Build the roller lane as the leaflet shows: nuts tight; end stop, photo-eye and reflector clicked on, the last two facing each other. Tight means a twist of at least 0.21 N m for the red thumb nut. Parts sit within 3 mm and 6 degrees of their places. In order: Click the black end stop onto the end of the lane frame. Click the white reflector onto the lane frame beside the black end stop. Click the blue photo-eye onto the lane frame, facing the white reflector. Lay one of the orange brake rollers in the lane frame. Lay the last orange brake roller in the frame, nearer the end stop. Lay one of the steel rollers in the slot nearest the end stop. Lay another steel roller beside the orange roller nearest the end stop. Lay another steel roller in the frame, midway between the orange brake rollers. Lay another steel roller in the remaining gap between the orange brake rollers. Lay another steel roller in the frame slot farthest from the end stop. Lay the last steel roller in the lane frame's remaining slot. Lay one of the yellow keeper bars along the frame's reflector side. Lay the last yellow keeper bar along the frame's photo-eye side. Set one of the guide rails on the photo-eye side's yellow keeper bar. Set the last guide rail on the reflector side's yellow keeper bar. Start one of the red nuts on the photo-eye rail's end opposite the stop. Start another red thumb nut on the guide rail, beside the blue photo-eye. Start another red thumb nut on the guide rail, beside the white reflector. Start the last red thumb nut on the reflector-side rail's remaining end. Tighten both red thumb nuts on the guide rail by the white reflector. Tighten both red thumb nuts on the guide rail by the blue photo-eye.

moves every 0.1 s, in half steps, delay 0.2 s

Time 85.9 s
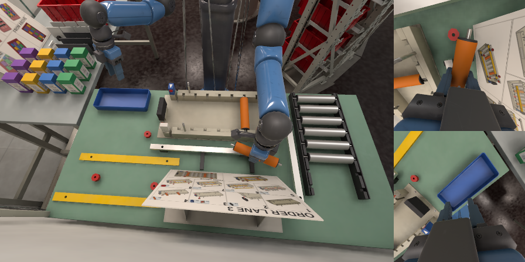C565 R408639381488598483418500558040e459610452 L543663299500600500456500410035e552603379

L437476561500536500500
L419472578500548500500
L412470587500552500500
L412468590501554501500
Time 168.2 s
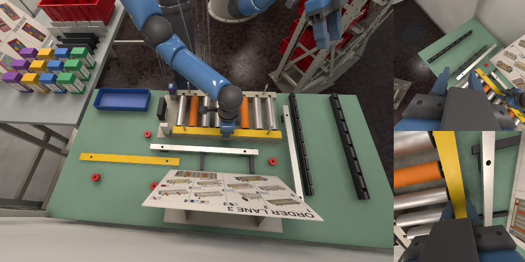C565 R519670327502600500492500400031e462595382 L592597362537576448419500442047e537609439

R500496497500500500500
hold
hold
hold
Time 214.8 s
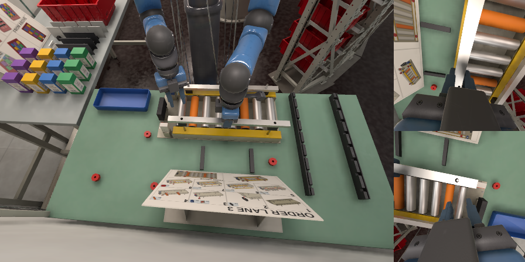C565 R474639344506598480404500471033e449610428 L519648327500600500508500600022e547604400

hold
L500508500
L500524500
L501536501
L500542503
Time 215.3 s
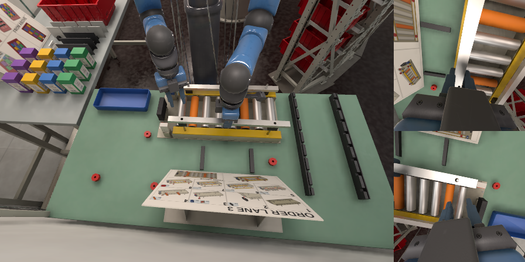C565 R474639344506598480404500471033e449610428 L519649327500600500508500600022e547604400

L499542501
L500538500
L500526500
hold
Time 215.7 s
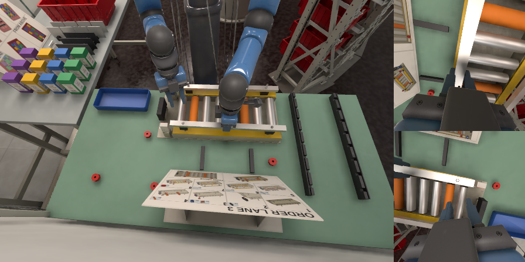C565 R474639344506598480404500471033e449610428 L519659327500600500508500600022e548605401

hold
hold
L500500500
L500500500500500500515
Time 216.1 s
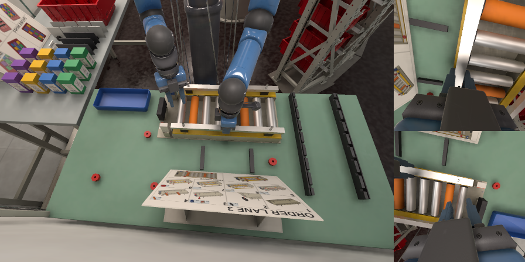C565 R474639344506598480404500471033e449610428 L519661327501600500508500600022e548605401

L499498501500500500512
hold
L500498500
hold
hold
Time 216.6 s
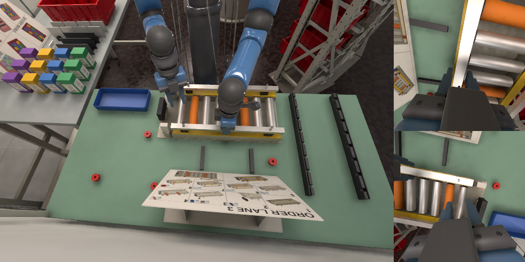C565 R474639344506598480404500471033e449610428 L519661327501600500508500600036e547605401

hold
hold
L500474500
L504448499500494500518
L528446483500464500500
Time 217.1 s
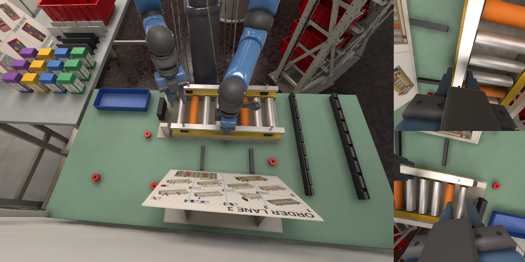C565 R474639344506598480404500471033e449610428 L519659327501600500508500600034e547605401

L554460464500432500500
L572488452500412500500
L580514448500402500500
L583524445500398500500
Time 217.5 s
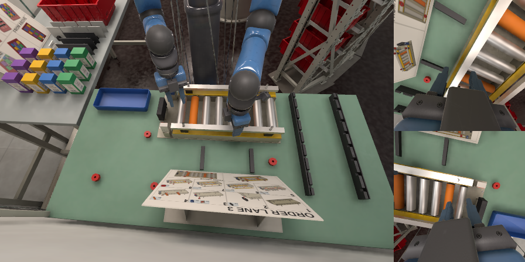C565 R474639344506598480404500471033e449610428 L529651320501600500463500593052e550603396

L581522443500396500500
L581516446497396500500
L580514448497398500500
L580520448500398500500
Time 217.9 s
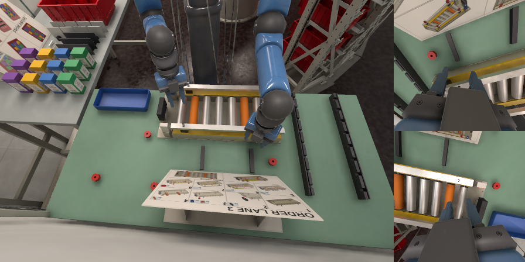C565 R474639344506598480404500471033e449610428 L548656308500600500408500538052e555600387

L574530450500406500500
L551544466499436499500
L525552482499466499500
L509540495
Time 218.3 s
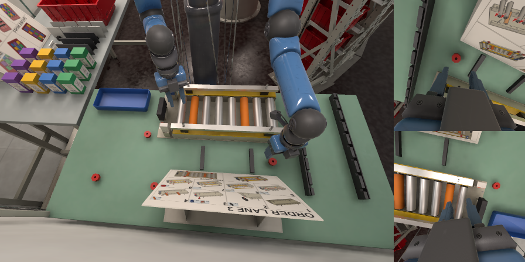C565 R474639344506598480404500471033e449610428 L563663298500600501404500473052e561593377

L500520500
hold
L499500501500500500500
hold
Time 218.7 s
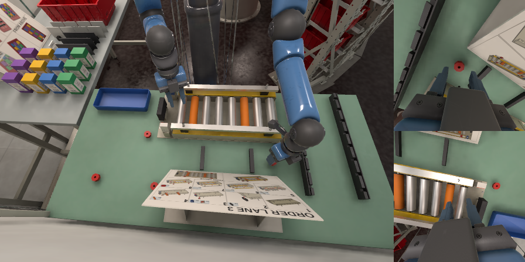C565 R474639344506598480404500471033e449610428 L564669297500600500405500468052e561592375

hold
L499510501500492500500
L498524504500484500500
L500536503
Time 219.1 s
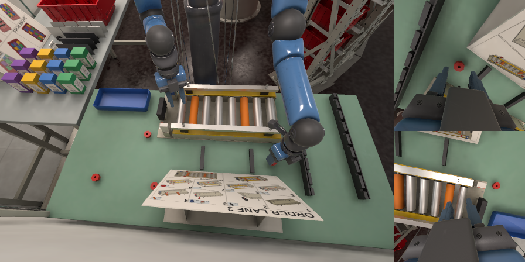C565 R474639344506598480404500471033e449610428 L564670298500600500406500465052e561592375

L500544500
L500542500
L500534500
L500518500
